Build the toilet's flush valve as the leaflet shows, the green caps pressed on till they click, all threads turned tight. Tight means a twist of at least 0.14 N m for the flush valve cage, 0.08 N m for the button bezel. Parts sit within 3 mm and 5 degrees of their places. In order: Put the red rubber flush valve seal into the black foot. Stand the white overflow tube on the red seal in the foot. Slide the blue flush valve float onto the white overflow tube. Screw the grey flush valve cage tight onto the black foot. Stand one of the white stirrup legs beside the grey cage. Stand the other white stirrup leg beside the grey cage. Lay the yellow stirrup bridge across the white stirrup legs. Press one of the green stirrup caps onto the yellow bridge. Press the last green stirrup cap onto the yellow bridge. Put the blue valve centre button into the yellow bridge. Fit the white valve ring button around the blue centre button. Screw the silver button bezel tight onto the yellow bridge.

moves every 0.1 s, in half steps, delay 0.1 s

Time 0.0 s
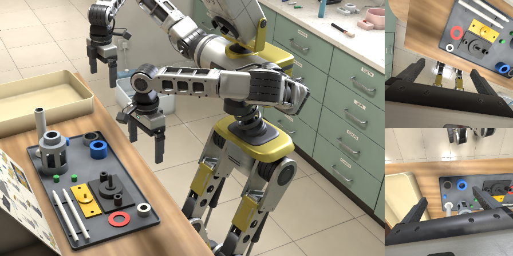C532 R441705646500600500562500421110e459647716 L481710554500600500438500578110e551649537

hold
R500494500 L500494500
R500480500e500482500 L500480500e500482500
R500464500e500464500 L500462500e500464500
R500454500e500454500 L500452500e500454500
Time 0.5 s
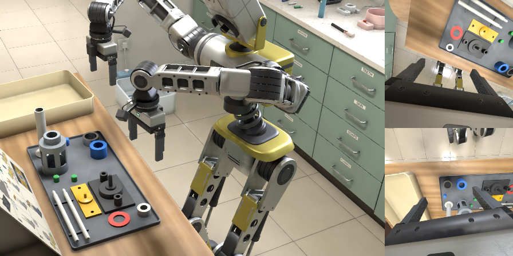C532 R441701646500600500562500421110e459643716 L481705554500600500438500578110e551645537

R500452500e501454498 L500452500e500454500
R500454500e500456500 L500456500e500456500
R500468500e497460500 L500468500e498460499
R500486500
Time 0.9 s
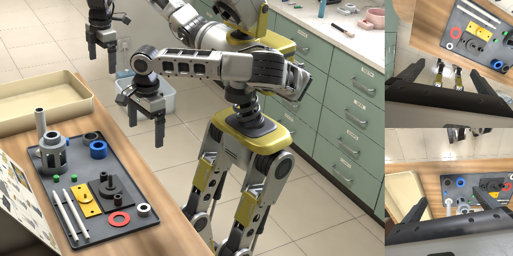C532 R441691646500600500562500422110e459634716 L481696554500600500438500578110e551635537

hold
hold
R500498500
hold
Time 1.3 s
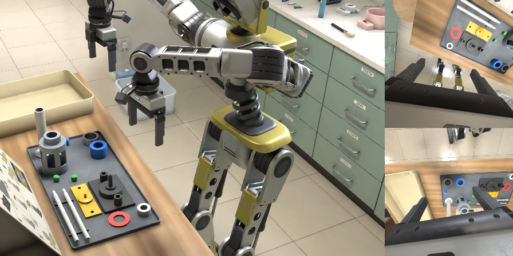C532 R441691646500600500562500421110e459633716 L481696554500600500438500578110e551635537

B500500501
B501500510
B502500526
R500500497 L501500498 B504500543
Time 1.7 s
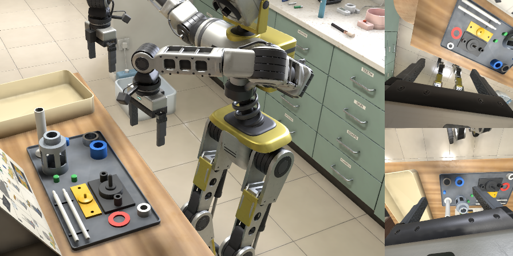C532 R440691642500600500565500424110e456633712 L484696551500600500435500576110e555635536

L503500497 B505500553
R500500497 B504500554
B503500545
B502500529
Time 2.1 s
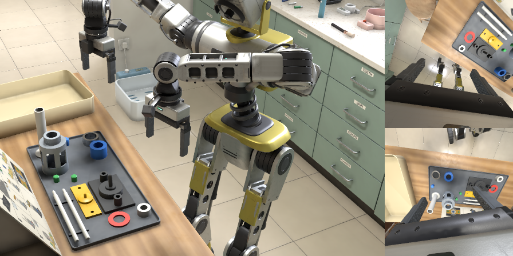C532 R441691622500600500576500435110e446633694 L499696539500600500424500565110e571635536

B501500511
R500500503 L497500502
hold
hold
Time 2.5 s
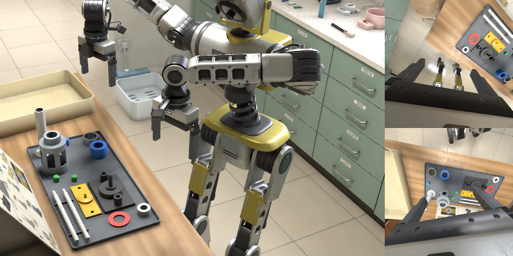C532 R441691620500600500577500436110e445633692 L500696539500600500423500564110e572635536

hold
hold
R498500501
R495500504500502500500
R489500509498506501500
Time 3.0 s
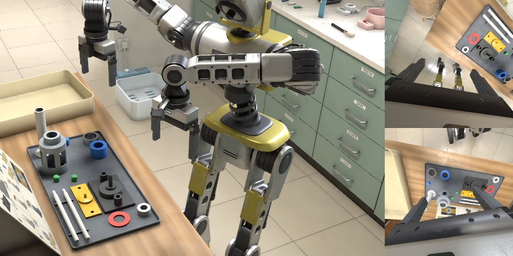C532 R441691620500600500577500436110e445633692 L500696538500600500423500564110e572635536

R483500514498508501500e504506518
R478500520497510500500e506506523
R474500525496514501500e506510531
R470502529496516501500e506516533
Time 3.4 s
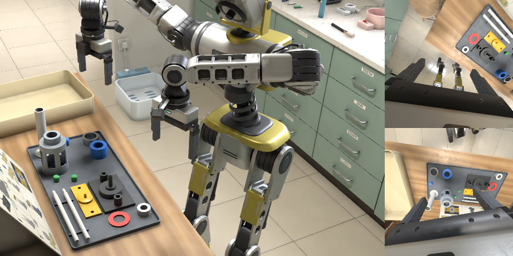C532 R437691624500600498572499431110e446635698 L500696538500600500423500564110e572635536

R468506533494516499500e506522536
R466510537493518498500e508526539
R467514539495520497500e507530541
R469520538493520495500e505538539
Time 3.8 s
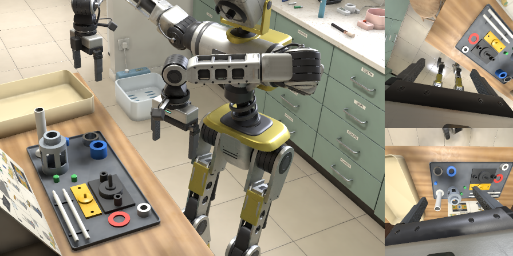C532 R430693631500600493562495422110e447641706 L500696538500600500423500564110e572635536

R472526535492518493500e504544538
R474532531492518493500e502552534
R480538526493516491500e500554528
R486546518491512489500
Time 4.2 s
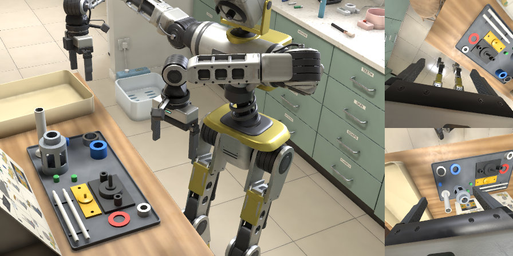C532 R424699639504599487550487414110e448652714 L500696538500600500423500564110e572635536

R492550506493510491500e494560512
R499552496494506489500e491562505
R504552486496502488500e485562494
R510552474496500488500e482560484
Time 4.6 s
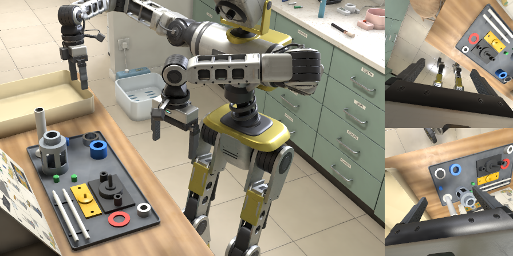C532 R423710639512597481543478413110e446666715 L500696538500600500423500564110e572635536

R514552463497496490500e480558475 Le500500500
R518546455498492491500e477554467
R522538447499488496500e475542459
R523536446500486497500e476536453
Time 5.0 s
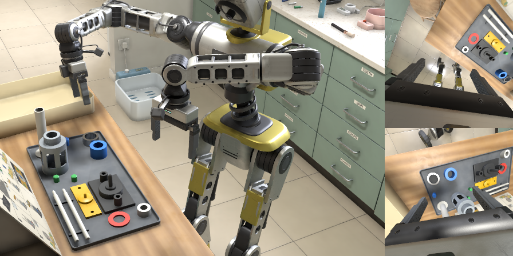C532 R426721631520596479545472415110e441678708 L500695538500600500423500564110e572635536

R524528443503484500500e475526449
R525524445504482502500e475518443
R522518447505482506500e477508442
R519514450505482509500e479498445
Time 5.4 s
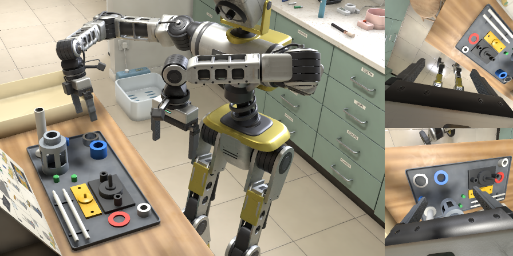C532 R431727619522596485556475421110e435682695 L500695538500600500423500564110e572635536

R517508454506482511500e481490444
R513504459507484512500e485490448
R510502464507484512500e487486452
R508500468506486513500e489480457
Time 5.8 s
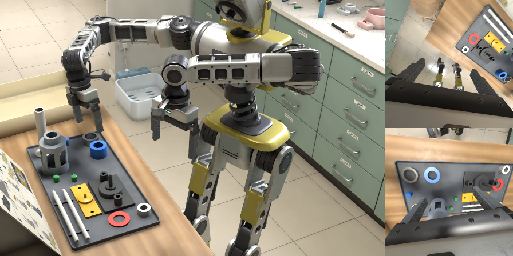C532 R435728609515599492567484428110e432679684 L500696538500600500423500564110e572635536

R505496473506488513500e492478461
R502496480506490513500e494482464
R499496483504492512500e496482472
R499496486505494509500e497482477
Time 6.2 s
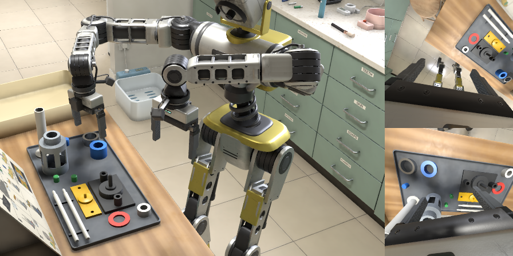C532 R435728603505600498575495434110e430675676 L500696538500600500423500564110e572635536

R498496491503496508500
R499498496502496506500
R500498497
hold
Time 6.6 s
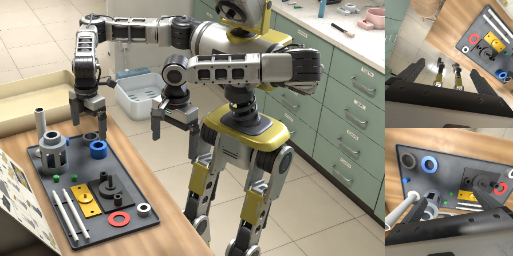C532 R435727602500600500577500436110e430674673 L500696538500600500423500564110e572635536

hold
R506504485500514500461 L518502488500508500500
R515506468500528500500 L539504475500516500500
R527510448500540500500 L556506461500524500500
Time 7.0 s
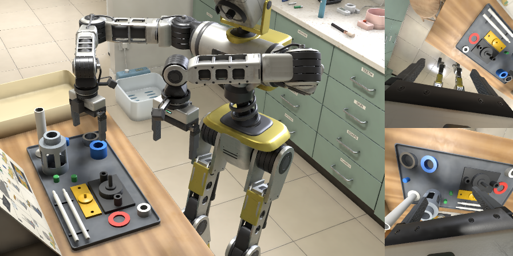C532 R436728599500600500572500431077e430674670 L503696537500600500426500567110e576636535

R535512431500550500500 L563506458500528500500
R544516417500562500500e510504410 L554504465500520500500
R551518406500570500500e519504401 L539504475500510500500
R554520401500576500500e527508399 L522502485
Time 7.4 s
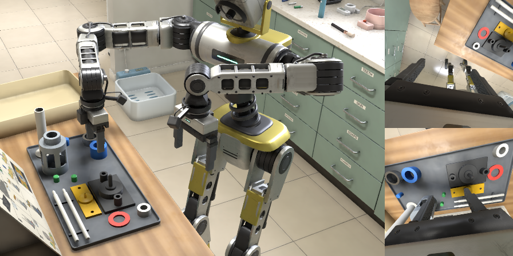C532 R444731583500600501539501408071e432675651 L515697529499600500437500578110e588639532

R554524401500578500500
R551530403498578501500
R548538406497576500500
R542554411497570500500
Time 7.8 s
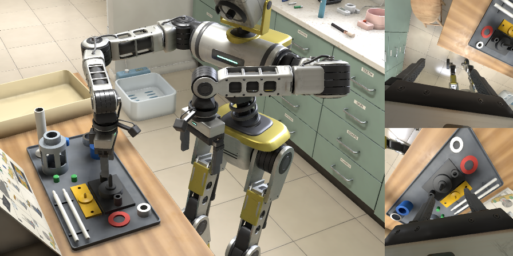C532 R456736562500600501481501402071e442679629 L517697528500600500438500578110e589639532

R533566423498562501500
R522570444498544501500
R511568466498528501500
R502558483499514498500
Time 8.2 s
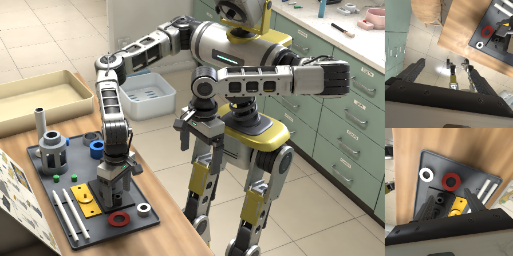C532 R463750547500600501444500417071e454686617 L517697528500600500438500578110e589639532

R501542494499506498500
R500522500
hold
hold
